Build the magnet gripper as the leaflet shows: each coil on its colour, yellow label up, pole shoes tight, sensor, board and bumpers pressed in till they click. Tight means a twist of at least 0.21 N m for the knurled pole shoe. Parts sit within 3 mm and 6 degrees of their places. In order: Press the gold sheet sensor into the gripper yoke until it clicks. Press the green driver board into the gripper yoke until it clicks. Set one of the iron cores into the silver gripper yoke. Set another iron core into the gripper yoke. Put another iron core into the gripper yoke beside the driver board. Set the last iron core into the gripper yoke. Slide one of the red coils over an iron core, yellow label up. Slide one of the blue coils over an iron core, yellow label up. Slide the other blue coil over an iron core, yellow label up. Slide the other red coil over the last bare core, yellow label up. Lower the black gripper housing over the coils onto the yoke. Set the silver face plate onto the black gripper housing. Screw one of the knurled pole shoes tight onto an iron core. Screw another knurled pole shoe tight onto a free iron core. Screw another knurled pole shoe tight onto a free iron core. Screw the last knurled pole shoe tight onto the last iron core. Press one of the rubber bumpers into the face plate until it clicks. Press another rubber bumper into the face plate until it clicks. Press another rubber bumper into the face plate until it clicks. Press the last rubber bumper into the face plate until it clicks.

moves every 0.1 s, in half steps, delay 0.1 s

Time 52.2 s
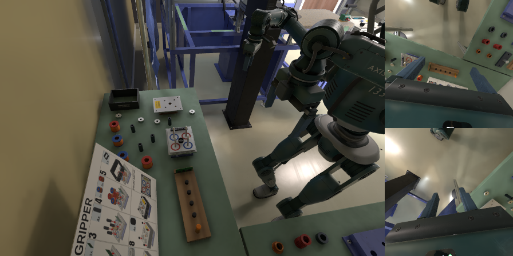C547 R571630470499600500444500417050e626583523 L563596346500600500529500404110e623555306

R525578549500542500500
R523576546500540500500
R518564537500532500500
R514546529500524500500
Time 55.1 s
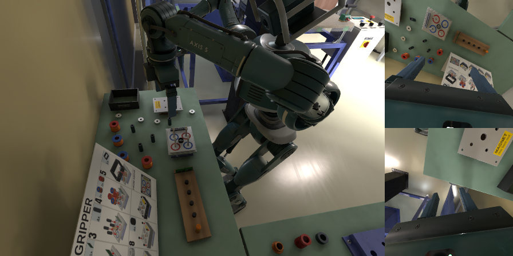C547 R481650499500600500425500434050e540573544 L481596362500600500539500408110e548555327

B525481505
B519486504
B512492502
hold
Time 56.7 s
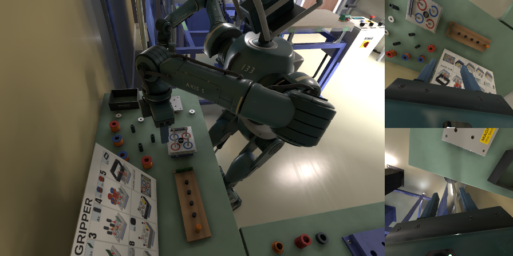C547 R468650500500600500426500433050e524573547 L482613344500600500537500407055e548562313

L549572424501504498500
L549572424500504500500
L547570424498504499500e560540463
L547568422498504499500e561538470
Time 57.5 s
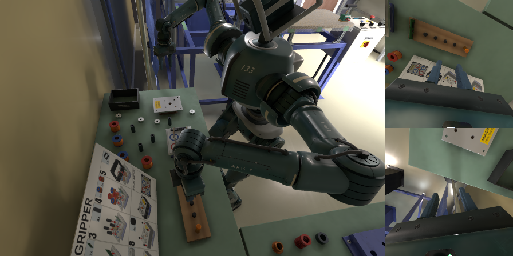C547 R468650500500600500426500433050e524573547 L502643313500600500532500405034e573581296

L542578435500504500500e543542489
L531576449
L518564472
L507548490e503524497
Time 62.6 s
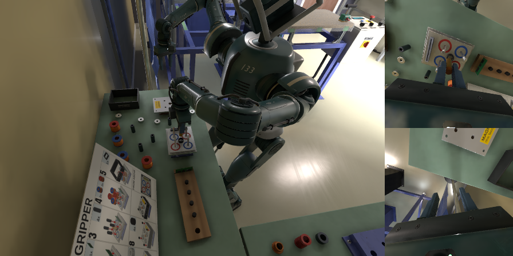C547 R468650500500600500426500433050e524573547 L494655388500600500529500404015e525577325

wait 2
L501502498
L502504494
L500508492
L500510494
L501510498
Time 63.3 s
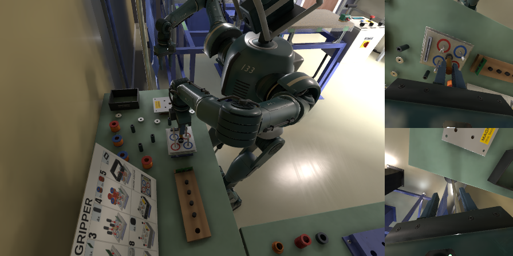C547 R468650500500600500426500433050e524573547 L494657387500600500529500404015e525578324

L500510500
L500510500
L500510500
L500510500
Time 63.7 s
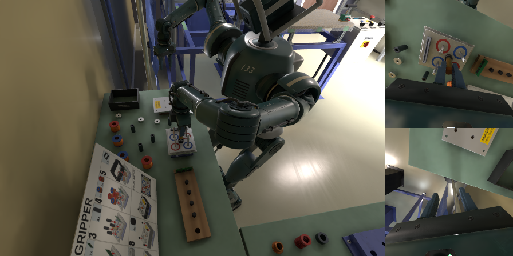C547 R468650500500600500426500433050e524573547 L494659387500600500529500404015e525579324

L500510500
L500510500
L500510500
L500510500
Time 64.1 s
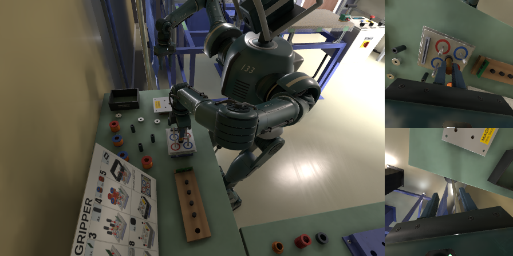C547 R468650500500600500426500433050e524573547 L494661387501600500529500404015e524580324

L500510500
L500510500
L500510500
L500510500
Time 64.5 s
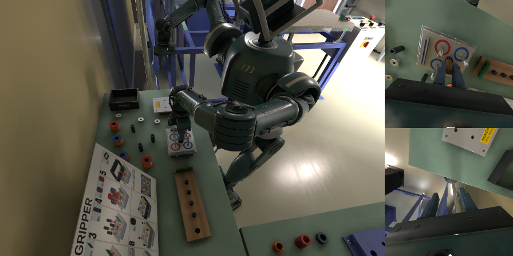C547 R468650500500600500426500433050e524573547 L494663387500600500529500404015e524581324

hold
L500500500
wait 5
L502506501
L502514501
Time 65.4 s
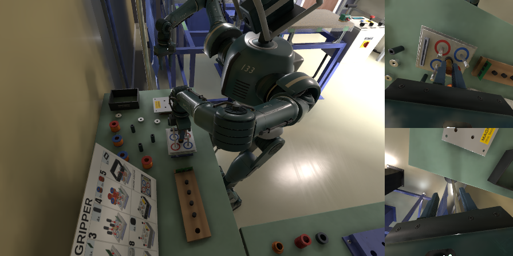C547 R468650500500600500426500433050e524573547 L494663387500600500529500404015e523582324

L502520501502500499500
L502524501
hold
L502520501501500498500
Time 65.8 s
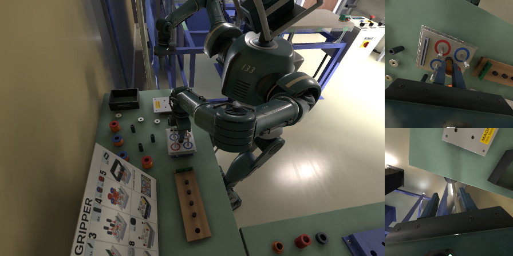C547 R468650500500600500426500433050e524573546 L494664387500600500529500404015e523582324

L502510501
L502500501
L502498501
hold
hold
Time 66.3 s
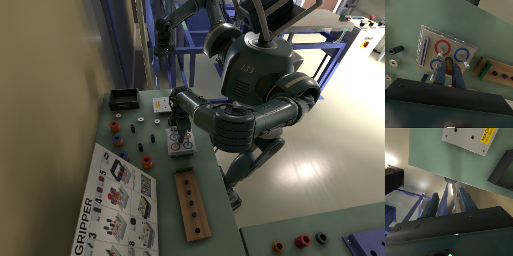C547 R468650500500600500426500433050e524573547 L494664387500600500529500404015e523582324

hold
L502498501500500500510
hold
hold
hold
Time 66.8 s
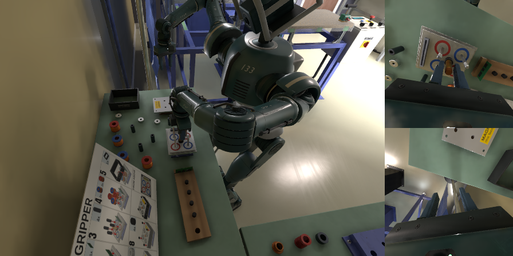C547 R468650500500600500426500433050e524573547 L494664387500600500529500404025e524582324

L500498500
L500484500
L500468500
L499442498
L501424490500502500500
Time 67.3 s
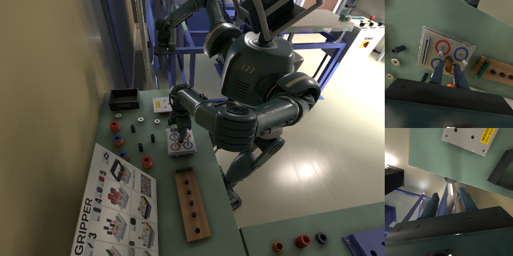C547 R468650500500600500426500433050e524573547 L494659387501600500529500404025e525579323

L504428464500504500500e542464470
L507450433500506500500e554480455
L510488413500506500500e563502441
L512522406500506500500e561522440
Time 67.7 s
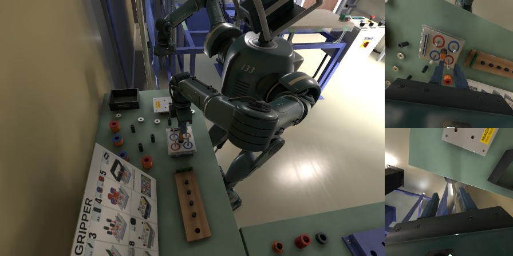C547 R468650500500600500426500433050e524573547 L495646378500600500526500404025e536575315

L512546408e555532447
L511558412498504499500e551536452
L510566428498504499500e537538465
L507568448498504499500e524534476
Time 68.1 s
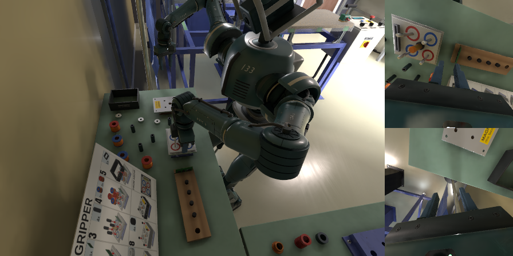C547 R468650500500600500426500433050e524573547 L497654361500600501523501403025e544581306

L504558472
L500542492
L500522500
hold
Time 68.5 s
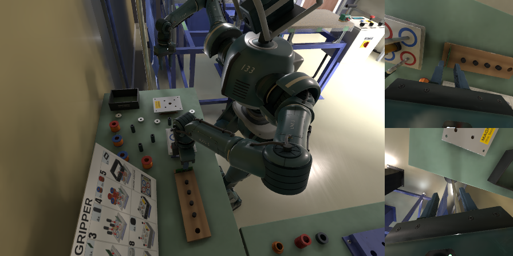C547 R468650500500600500426500433050e524573547 L498667354501600500522500402025e546587303

hold
hold
hold
L498512499502500501495
L498528501
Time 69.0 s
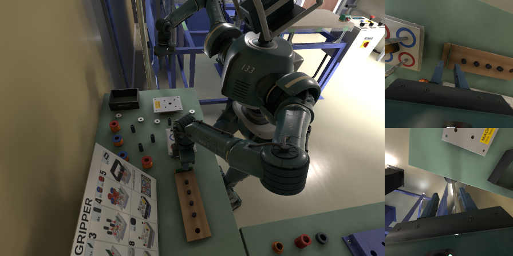C547 R468650500500600500426500433050e524573547 L498667354500600500522500402025e546587303

L499546502
L501554504
L499548502
L500536500
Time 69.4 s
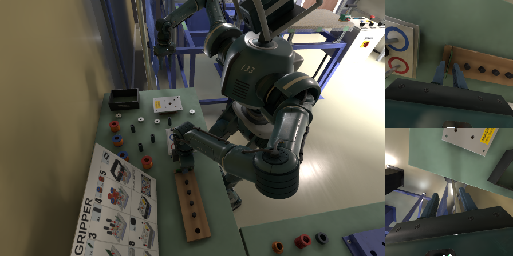C547 R468650500500600500426500433050e524573547 L498678355500600501522501402020e544593304

L500520500
hold
hold
L500500500499500502480
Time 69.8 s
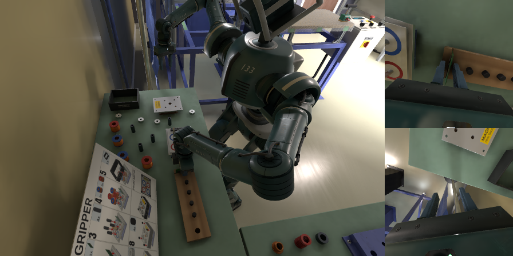C547 R468650500500600500426500433050e524573547 L498680355500600501522501402020e543595304

hold
hold
hold
hold
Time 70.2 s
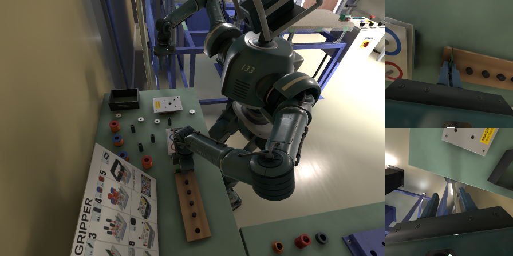C547 R468650500500600500426500433050e524573547 L498680355499600500522500402005e543595304

hold
L500482500e502486501
L500464500e506474500
L498438506
L498420516
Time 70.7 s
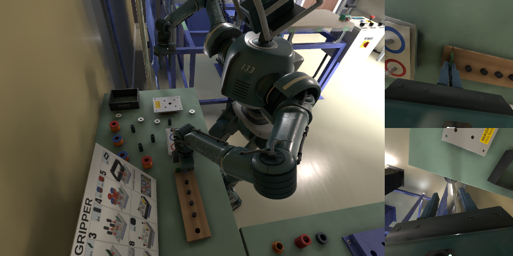C547 R468650500500600500426500433050e524573547 L498675355499600500522501402004e545590304

L493412538
L491416562501502498500
L488424578e457454542
L488430586500502500500e453454549
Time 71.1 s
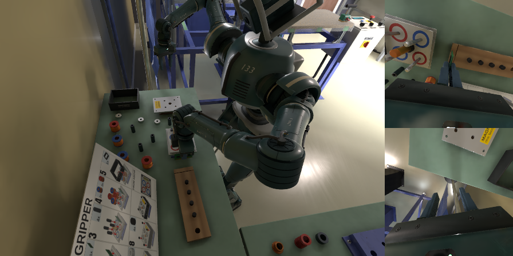C547 R468650500500600500426500433050e524573547 L497660362499600500521501402004e542584306

L487436588500502500500e451458555
L486442592e449466560
L485454596501504498500e448470566
L485470604
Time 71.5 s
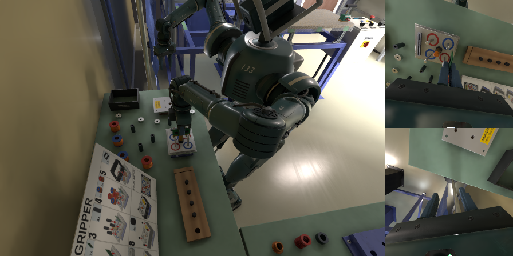C547 R468650500500600500426500433050e524573547 L494646380500600500520500402004e532575318

L485502602502502501500
L489534590502502501500
L494564557
L497582526502502501500e471534527
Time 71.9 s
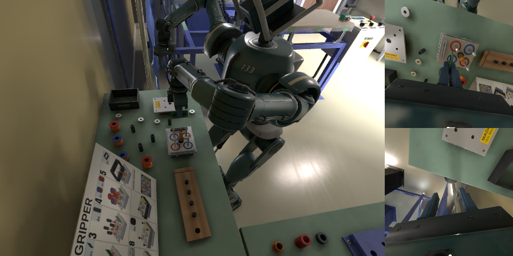C547 R468650500500600500426500433050e524573547 L491647402500600500518500402004e518576336

L498572506e485528510
L500550500e490522505
L500524500e496514501
hold
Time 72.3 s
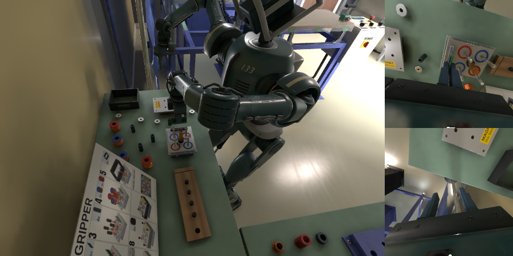C547 R468650500500600500426500433050e524573547 L491660404500600501517501402004e516580338

L500502500
hold
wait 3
L501502498499500502500
L499506498
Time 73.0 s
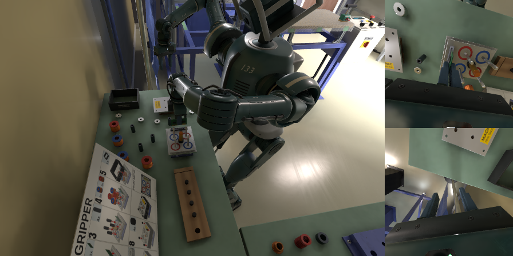C547 R468650500500600500426500433050e524573547 L491661404500600501517501402004e516581338

L498510499499502504500
L498512499499502504500
L500512500499502504500
L500510500498500506500
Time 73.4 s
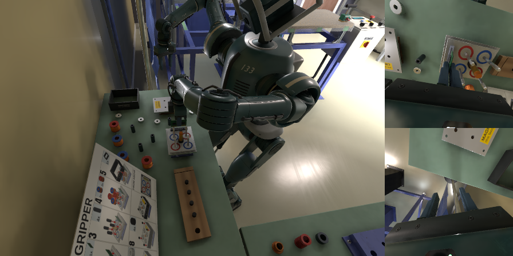C547 R468650500500600500426500433050e524573547 L490663403497600500516500401004e515581338

L502508501498500508500
L500506500500500508500
L500506500
L500508500499500502500
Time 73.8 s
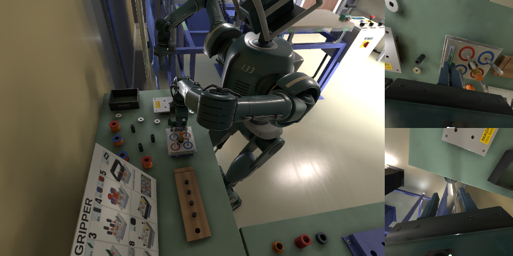C547 R468650500500600500426500433050e524573547 L490664403493600499516500401004e515581338

L502508501
hold
L502502501
L502502501
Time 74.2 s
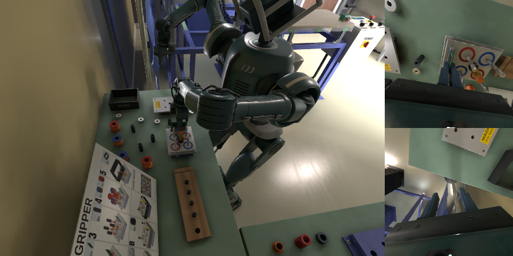C547 R468650500500600500426500433050e524573547 L491666403492600499516500401004e515581339

L502502501501500496500
L500502500502500492500
L500504500503500490500
L500506500500500492500
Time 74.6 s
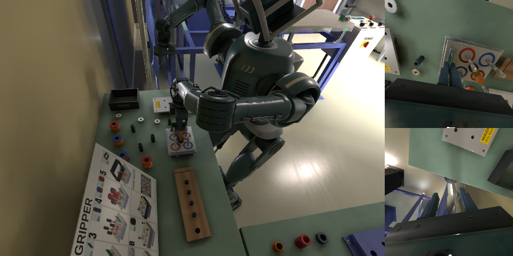C547 R468650500500600500426500433050e524573547 L491666404497600500516501401004e515583338

L498508499500500494500
L498510499
L498510499
L498510499
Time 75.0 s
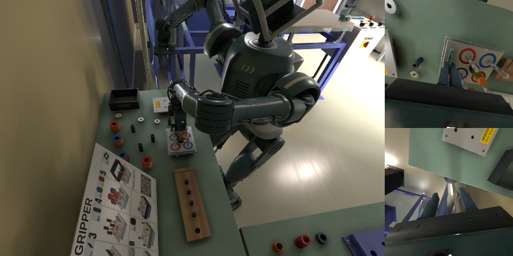C547 R468650500500600500426500433050e524573547 L490668403499600500516500401004e514585338

L500508500
hold
L500500500
hold
hold
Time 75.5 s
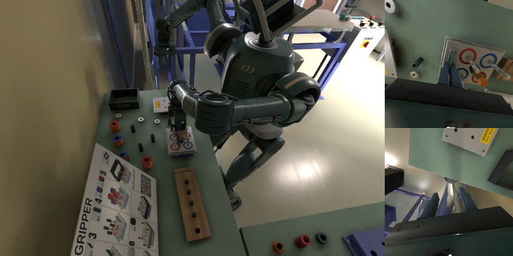C547 R468650500500600500426500433050e524573547 L490668404499600500516500401004e514585339

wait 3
L501508498
L501514498
L501520498
L501524498
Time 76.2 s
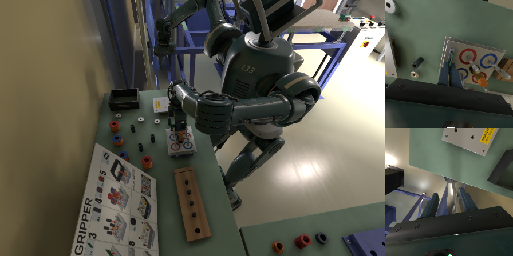C547 R468650500500600500426500433050e524573547 L490668404499600500516501401004e514585338

L500524500
L501522498
L501512498
L501502498
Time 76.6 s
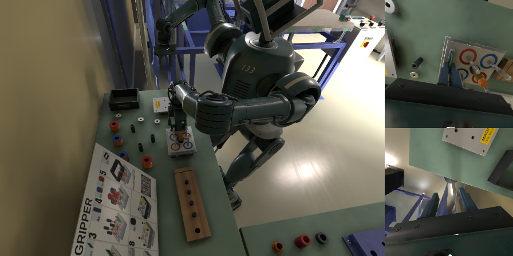C547 R468650500500600500426500433050e524573547 L490669404499600500516500401004e514585338

L501500498
hold
hold
hold
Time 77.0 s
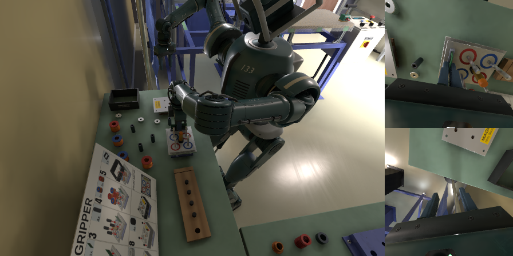C547 R468650500500600500426500433050e524573547 L490669404499600500516500401004e514585338

L501498498500500500510
hold
hold
L499500502
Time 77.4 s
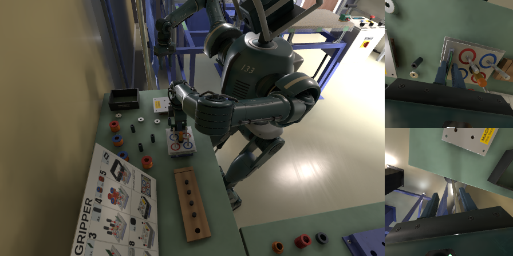C547 R468650500500600500426500433050e524573546 L490668403499600500516500401014e514585338

L499498502
L500486500
L498470499
L496446499500502500500
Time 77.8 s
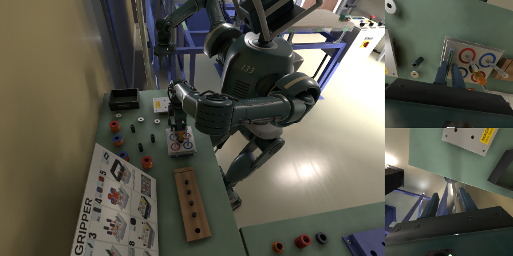C547 R468650500500600500426500433050e524573547 L490665403499600500516500401014e515584338

L488430497500504500524
L463432490500506500500e511470499
L436446484499508498500
L415470478499508498500
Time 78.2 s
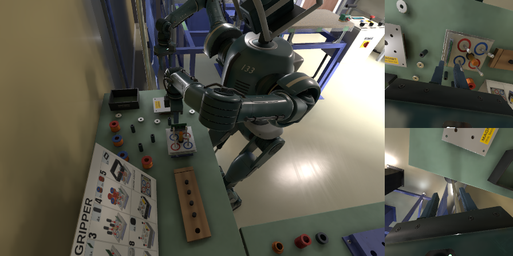C547 R468650500500600500426500433050e524573547 L483652401499600500512500401033e517579337

L405492475500508500500
L408518474500510500500
L417536478498510499500
L446560486498506499500e481540524
